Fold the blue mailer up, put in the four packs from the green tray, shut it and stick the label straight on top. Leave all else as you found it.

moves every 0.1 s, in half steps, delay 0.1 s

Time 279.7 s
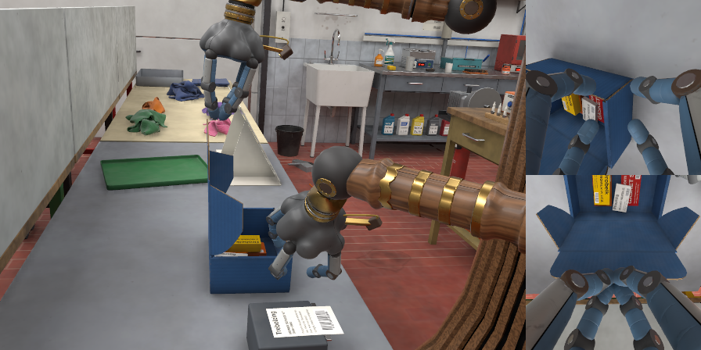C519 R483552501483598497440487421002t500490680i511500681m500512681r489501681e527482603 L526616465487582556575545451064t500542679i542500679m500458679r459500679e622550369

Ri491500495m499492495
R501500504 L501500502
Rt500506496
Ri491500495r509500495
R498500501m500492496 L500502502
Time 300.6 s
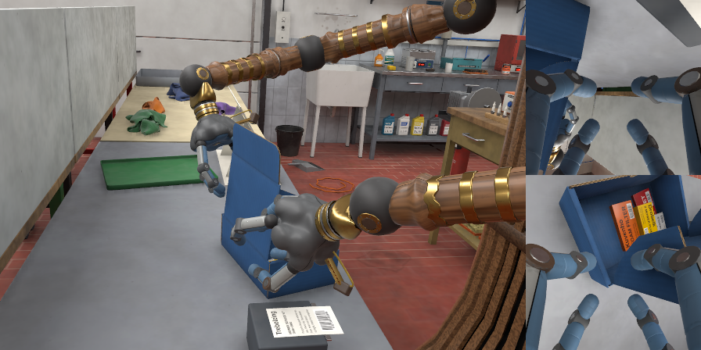C519 R489604530538581456439486422063t500459678i542500679m500541678r459500679e542531628 L508604451444557559492568427064t500543678i541500677m500460677r460500677e626521355

R489484534 L555506518502484482500t500500501i501500501m500500501r499500501
R485478546 L568508527501480478500t500493498i491500497m500510497r509500497
R486470542501500502500i499500500r501500500e501476515 L575508537502476474500t500499500i500500501m500500501r499500500
R491462527505500505500t500503499i494500498m500495498r506500498e495468511 L576508543502474474500t500492498i489500497m500511497r511500497
R495458513506500508500t500502500i498500500m500498500r502500500e494468509 L575510547502476474500t500500501i502500502m500496502r497500502
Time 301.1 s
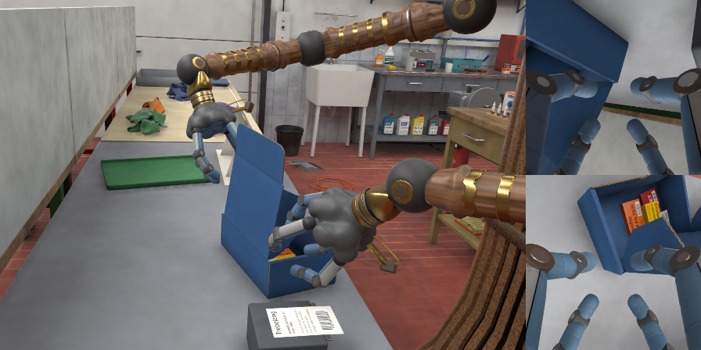C519 R485598539537582456439486422063t500459678i541500679m500541678r459500679e543527632 L525607457446567550520568430062t500542678i541500678m500461678r460500677e643537358

R496458509506502508500t500503501i496500501m500497501r504500501e496468509 L572512549502476474500t500495498i492500497m500508497r507500498
R498456508506502508500t500503501i498500501m500498501 L572514551503476472500t500503501i505500502m500494502r495500502
R499456506506500508500t500504500i496500500m500497500r504500500 L569516554503478472500
R499456504508500508500t500505500i495500500m500495500r506500500 L565518553501478471500
R500454502508502510500t500505500i495500500m500495500r506500500 L563520553501476471500r497500501
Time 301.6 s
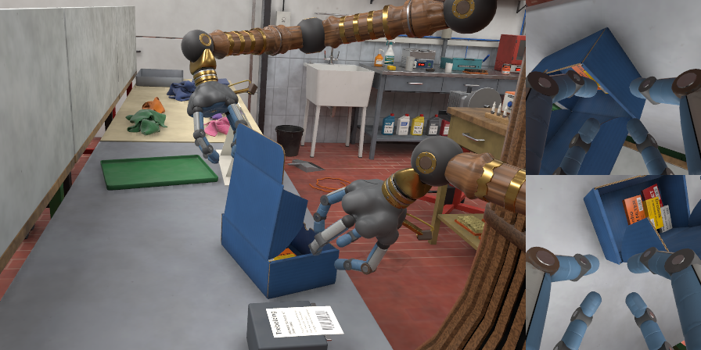C519 R484586542530588462439486422053t500464679i536500679m500537678r464500679e542518636 L544611470453579541552562440061t500541678i540500678m500460678r460500678e653556368

R500454500506502510500t500504500i495500500r505500500e495466505 L559524552503476472500
R500456498506500508500t500505500i495500500m500495500r505500500e490462498 L555526551503478472500
R503456495508500508500t500505500i495500500m500496500r506500500e492462498 L548530547501478471500
R504456491508502510500t500505500i495500500m500495500r506500500e491464496 L541534541501478471500
R503456488508502510500t500505500i495500500m500495500r506500500e491464494 L534538537503478472500
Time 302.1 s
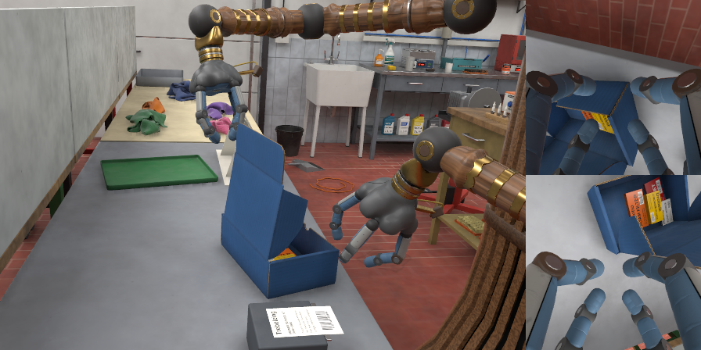C519 R483576541522592467439487422040t500471679i529500679m500531679r472500679e541508638 L558617481465587534576548455063t500541678i542500679m500459679r458500679e650571379

R506456485508500510500t500505500i495500500m500495500r505500500e492464492 L529542532502476474500
R508458483508500510500t500505500i495500500m500495500r505500500e489464487 L510534517501482480500
R507460481508502510500t500505500i494500500m500495500r504500500e492464490 L488514499
R508462475508502510500t500505500i494500500m500495500r505500499 L477502486500502498500
R509462473508500510500t500505500i494500499m500495500r505500499 L476498480500508500500
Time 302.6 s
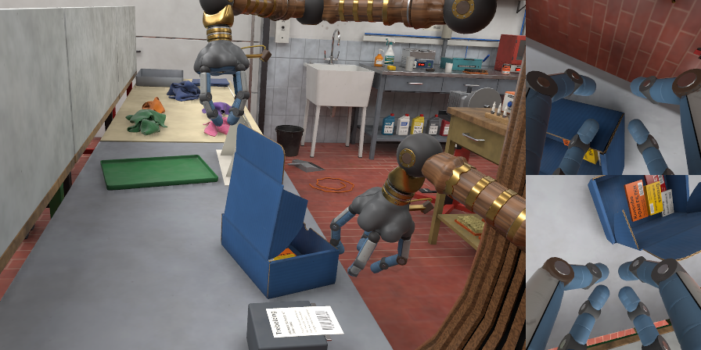C519 R484563537511596475439487422024t500479679i521500679m500523679r480500679e540497638 L561626486477592530590532470063t500541678i542500679m500459679r458500679e647580389

R509466471508500510500t500505500i494500500m500495500r506500500 L476500473500510500500
R510468469508502510500t500505500i495500500m500495500 L472498471500514500500m499499500
R512470468508502510500t500505500i495500500m500495500r505500500 L469500468500516500500
R512472466508500510500t500505500i494500500m500494500r506500500e485464468 L466500469500516500500e475486484
R511476464508500510500t500505500i494500500m500494500r506500500 L466500469500516500500
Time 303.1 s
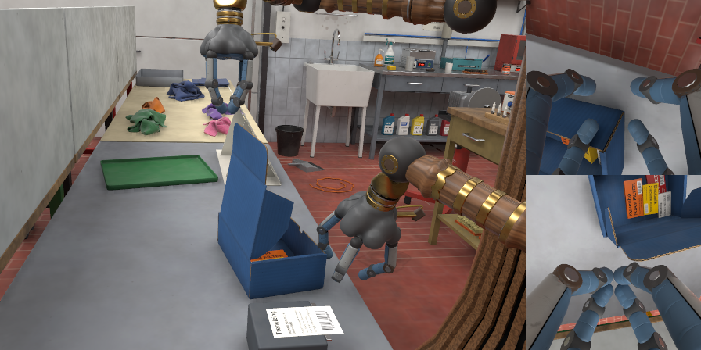C519 R485556529502598482440487421010t500487679i514500679m500517679r486500679e537489632 L554626480481593533586532460064t500542678i542500679m501459679r458500679e642575385

R511478462508502508500t500506499i493500499m500494499r507500499 L464500471500516500500m499499500
R511482462508502508500t500506499m500493499 L465498473500516502500
R512486460506500510500t500503498i495499497m500496498 L468498478500514502500
R512490460506500510500t500506497i490499495m500491496r510499495e486478457 L473498483500510500500
R512492460506500508500t500507496m500491495 L482498489500508500500
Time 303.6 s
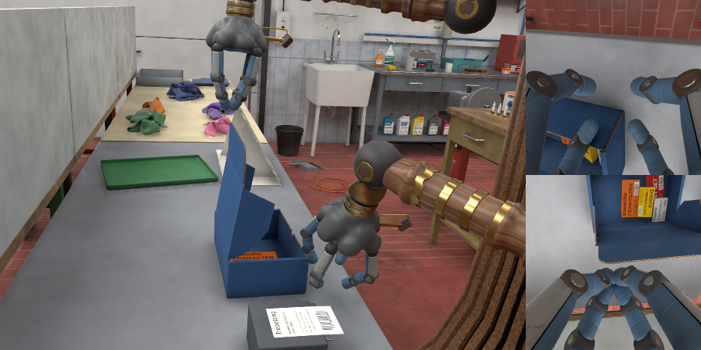C519 R488550518492599490441487421004t500489680i511501681m500513681r489500681e533481623 L544626471486592535578532447064t500542678i542500679m500458679r458500679e635571381

R512494458504500507500t500507497 L494484490
R512498458504502507500 L505462489
R512502460504502507500 L503450488500500500500
R512504460505500505500i491500495r509500495e487494452 L487454485
R510506459503500505500t500506496e488494450 L471470483508502500500m501500500
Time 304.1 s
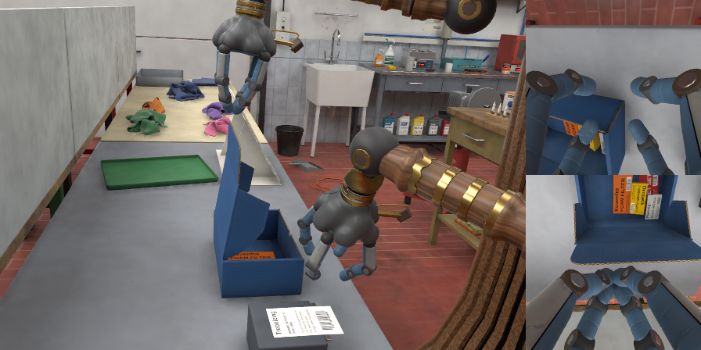C519 R490550506486599495440488421003t500489681i511501681m500512680r489500681e530477611 L542618468487592536577532445064t500542678i542500679m500458679r458500679e632567378

R508508461503500505500m501492496 L461488482518502500500
R507508473503500505500i492500496 L457500483526502502500
Rt500505497r508501496 L455506483530502503500
R504498501i492501496m500493496 L468506488522500501500
L488502497510500502500
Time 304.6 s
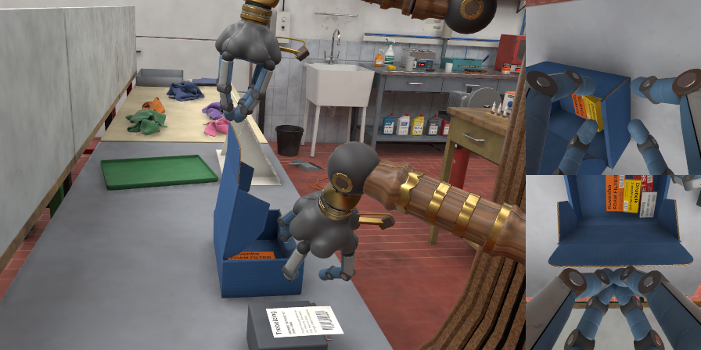C519 R491552498483598498441488420003t500489680i511501681m500512680r490501681e528476602 L530616463487583554575544451064t500542678i542500679m500458679r458500679e633568379

L499500504
Rm501493496
hold
Ri493501496
Rr507501496
R503498505t500504497
hold
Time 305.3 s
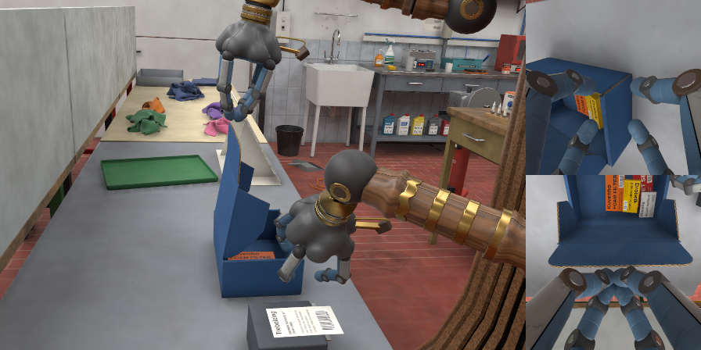C519 R491552498483598498441488420004t500489680i511501681m500513680r489501681e528476602 L530617463487582556575545452064t500542678i542500679m500458679r458500679e633569380

Rm500493496
Rr507502496
Ri493500496
R501502502r507501496 L501500502
R501514502500498500500 L501510502500498500500
R504524501500496500500 L501520504
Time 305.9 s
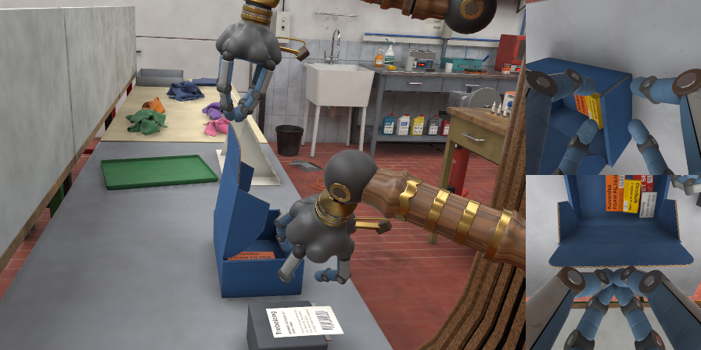C519 R491553499483598498441488420004t500489679i511501680m500513680r489501680e528476602 L529617463486582556575545452064t500542678i542500679m500458679r458500679e633569380

R504524501m501494496r506501496 L499524504500496500500
R501520502498498500500i494501496 L499522504
R500518502 L501512502
R503516503e499508498 Lm498501500
R517516506t500503498m501494497e500502500 Lm498502500
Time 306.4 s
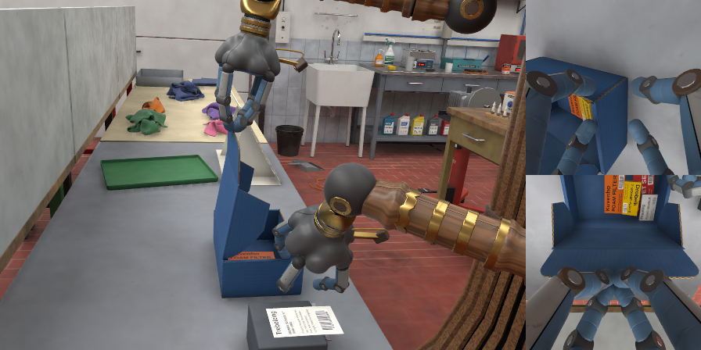C519 R491558498483598497443487419004t500490679i510502679m500513679r489501680e527480602 L529622463485582556576546454066t500542678i542500679m502456679r458500679e635572382

R529514507501500502500i495500498 Lm498503500
R535512509501500506500 Lm497503500
R539512510498500508500t500503498 Lm497504500
R539514510497500512500i495499497m500494497
R539520510498500516500
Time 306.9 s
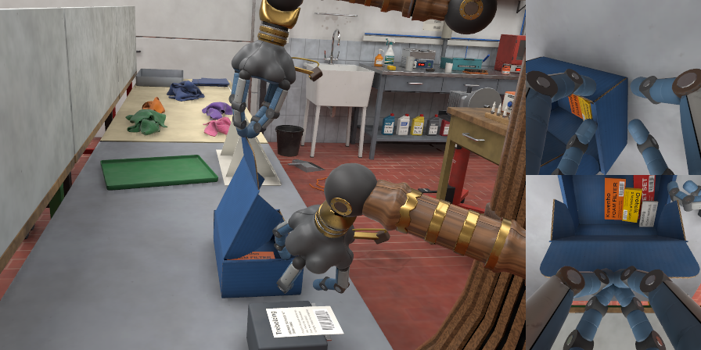C519 R499561500478597496443484419005t500489679i510502679m500513679r489501680e528479605 L529622463485581556576546454066t500542678i542500679m501457679r458500679e635572382

R537526509499500514500t500503498e501502504 Lm496504499
R535532509500500510500i496499498e500506502
R535538509500500508500e498512500 Lm496505499
R533544510498500510500m500495497r506500497
R525550508497500512500t500502498 Lm496505499
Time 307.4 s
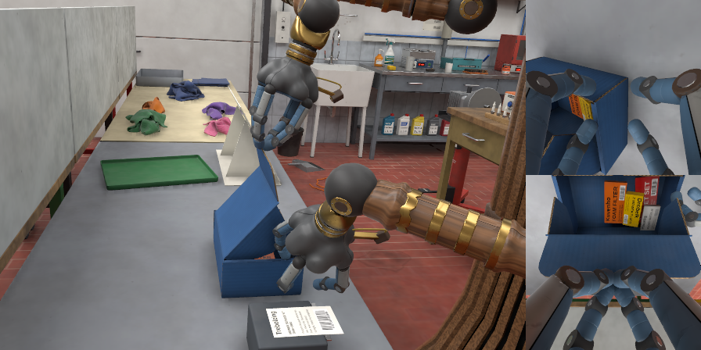C519 R508569501467594494446476419005t500489678i510501679m499513679r489501680e528480607 L529622464485581556576546454065t500542678i542500679m501457679r458500679e635572382

R519556507499500512500
R509562504499500512500e495538488 Lm496506499
R497562503499500514500e495536486
R487552501499500514500e496536491 Lm495506498
R484532500497500512500e498524491 Le490494498
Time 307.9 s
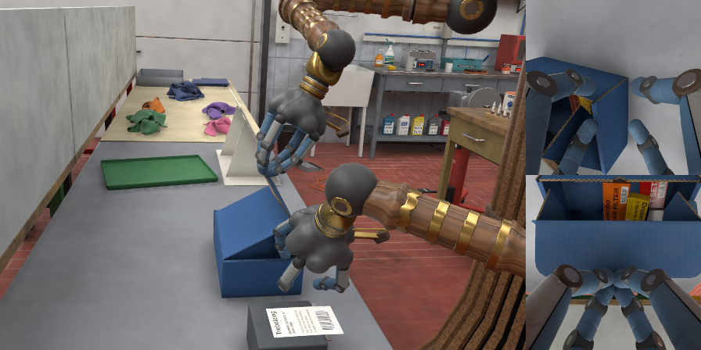C519 R510584501455589493450468420006t500488678i510501679m499514679r489501680e527489605 L529622464485581556576546454065t500542678i542500679m501457679r458500679e635572382

R493490502500500500500r506500497e500496498 Lm495506498
R501452502502500490500m500495497e502466507
R500436502502502484500i496499498e504458507 Lm495506499
R492432500502502484500 L502498499
R486434499502500482500t500499500i501500500m500504500r497500499 L500478500
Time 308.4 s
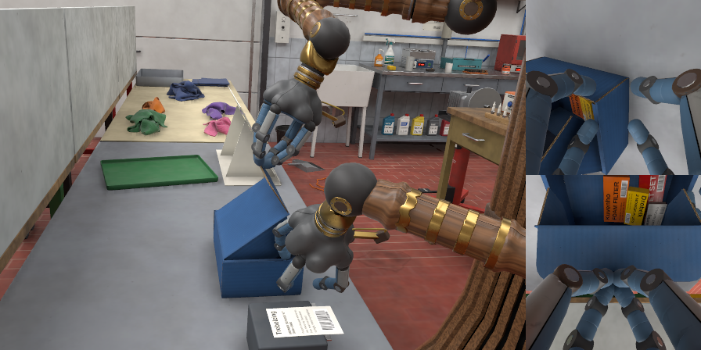C519 R508576501460591493448471420006t500488678i510501679m500514679r489501680e527485606 L529622464485581556576546454064t500542678i542500679m500458679r458500679e635571381

R482436500504500483500 L500460502496498501500t500503500i503500500m496503498r497500500
R484434500504500484500t500499500m499504500e504466501 L501462506485496509500m500499499
R490438500501500488500t500499500m500504500r497500500e504468499 L503474511480494516500m503494501
R498462501i499499500 L504484509486496513500m504494501
R501488502500500498500t500498500i501499500
